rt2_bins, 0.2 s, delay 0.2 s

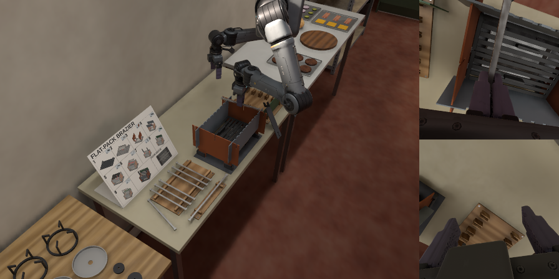R 275 -160 233, 0 0 -100, 34 -94 0, 94. L 136 114 230, 0 0 -100, 40 92 0, 7. Base. Camera 195 1592 1389, 5 -72 -69, -100 -6 0

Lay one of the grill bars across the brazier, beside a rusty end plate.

0 128 128 128 128 128 128 0 127 128 127 129 128 127 255 128 128 128
